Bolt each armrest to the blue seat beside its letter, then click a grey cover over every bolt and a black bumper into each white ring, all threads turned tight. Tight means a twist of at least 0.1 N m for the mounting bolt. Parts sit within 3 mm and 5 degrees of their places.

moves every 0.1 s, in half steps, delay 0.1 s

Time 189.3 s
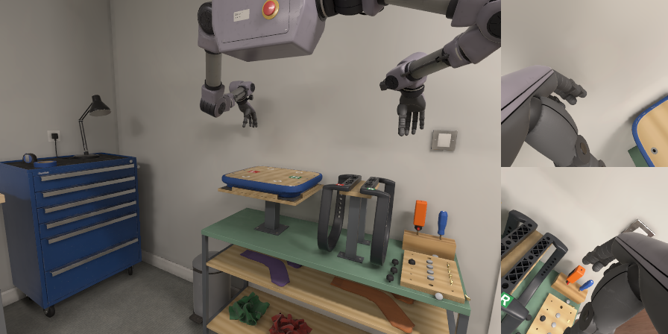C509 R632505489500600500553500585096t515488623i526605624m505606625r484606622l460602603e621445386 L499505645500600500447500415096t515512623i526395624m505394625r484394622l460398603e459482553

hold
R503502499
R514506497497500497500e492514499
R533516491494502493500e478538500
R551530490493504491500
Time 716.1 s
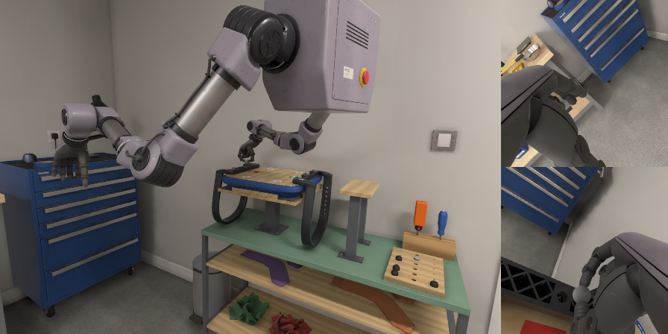C509 R494556620500600500427500568009t515527609i522558610m505543569r489540562l473538556e554519536 L365547462500600500572500431096t515512623i526395624m505394625r484394622l460398603e447523404

hold
hold
hold
R495504492501498503500
R491508484502496505500
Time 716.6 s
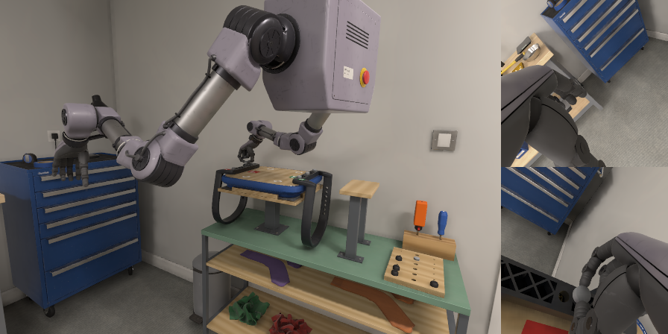C509 R494556620500600500427500568009t515527609i522558610m505543569r489540562l473538556e554519535 L365547462500600500572500431096t515512623i526395624m505394625r484394622l460398603e447523404

R491512484
R495514490501498503500
R497514497
R498512499t501501499i500498500
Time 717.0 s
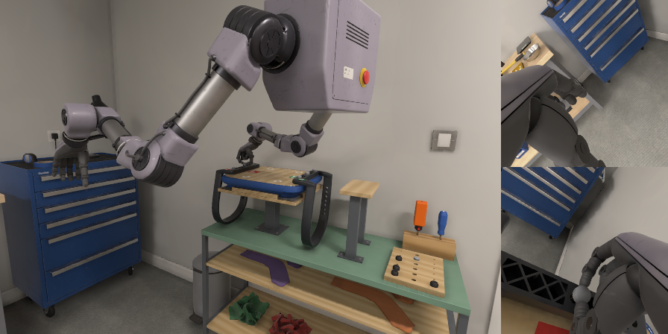C509 R493559617497600501425497566009t515527609i522558610m505543569r489540562l473538556e555521533 L365546462500600500572500431096t515512623i526395624m505394625r484394622l460398603e447523404

R500508500t500501500i500499500
R500502500t500499500i500500499
Ri500501499
Rt500498500
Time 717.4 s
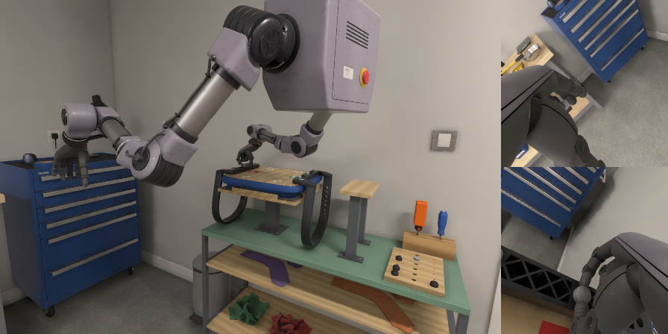C509 R493560617497600501425497566010t515526609i522559610m505543569r489540562l473538556e555522533 L365547462500600500572500431096t515512623i526395624m505394625r484394622l460398603e447523404

Rt500498500i500501500
Rt500497500i500503500
Rt500495500i501508500m500500502r500500501l500500501
Rt500497500i501508500m500500503r500500503l500499502
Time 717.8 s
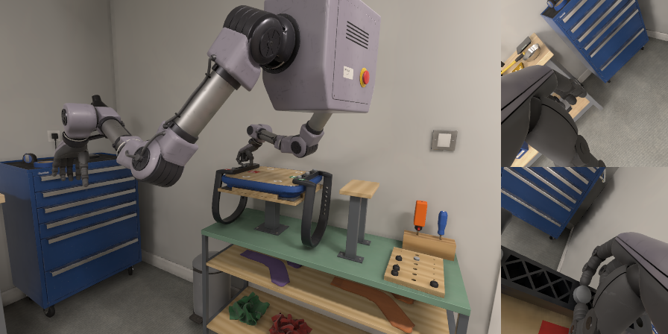C509 R493560617497600501425497566014t515523609i522561609m505543569r489540562l473538556e555522533 L365547462500600500572500431096t515512623i526395624m505394625r484394622l460398603e447523404

Rt501500500m500500504l500499503
Rt500503500r500500503
Rm500500502
Rl500500501
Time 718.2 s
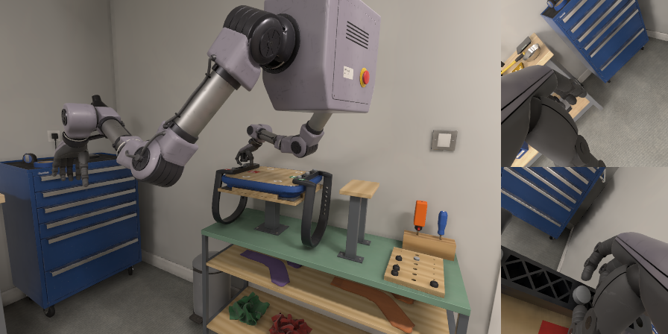C509 R493560617497600501425497566019t515523609i523568610m505543573r489540565l473537559e555522533 L365547462500600500572500431096t515512623i526395624m505394625r484394622l460398603e447523404

hold
hold
R500482500499498502500t500499500i500502500
R505462498501496503500
R525446484507502498500
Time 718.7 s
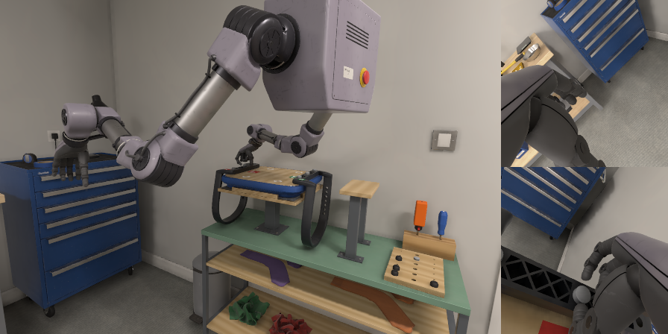C509 R493557617496600501425496566018t515523609i523569610m505543574r489540566l473537560e556521534 L365547462500600500572500431096t515512623i526395624m505394625r484394622l460398603e447523404

R550448466512512496500
R569462449517524494500
R577476446520530493500
R580486443520532493500
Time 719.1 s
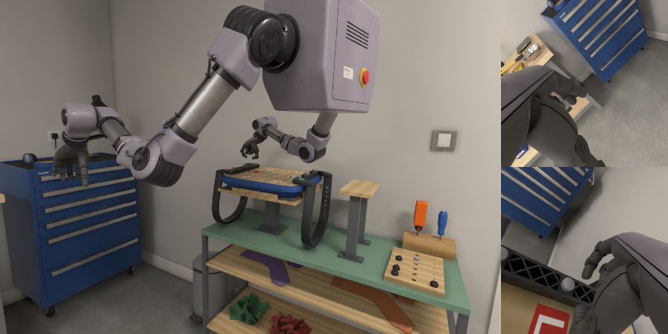C509 R504548610500599512432491573019t515523609i523570610m505543574r489540566l473537560e567530524 L365547462500600500572500431096t515512623i526395624m505394625r484394622l460398603e447523404

R580494443517532494500
R581498441517534494500
R581500441519534495500
R583500442520534493500
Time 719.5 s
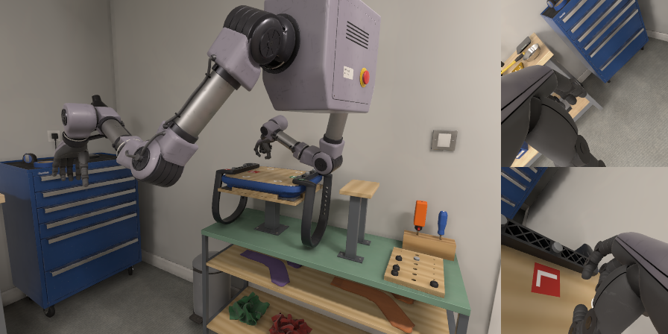C509 R521546599508597525451482585019t515523609i523570610m505543574r489540566l473537560e579537508 L365547462500600500572500431096t515512623i526395624m505394625r484394622l460398603e447523404

R586500439520534493500
R587500437517534494500
R584500438517534494500
R584498438520532493500
